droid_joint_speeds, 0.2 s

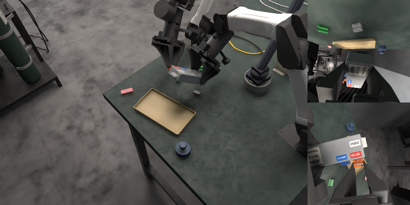R joints 17 -42 141 35 75 108, 295 -143 174, 60 44 -67, 77 -8 63, 25. L joints 84 30 79 68 145 77, 218 -90 104, 82 6 -57, 3 99 14, 56. Camera 644 444 873, -24 -55 -80, -85 52 -10

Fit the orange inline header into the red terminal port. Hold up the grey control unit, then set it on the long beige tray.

[0.00, 0.00, 0.01, 0.00, 0.00, 0.01, 0.80, 0.00, 0.00, 0.00, 0.01, 0.00, 0.02, 0.39]
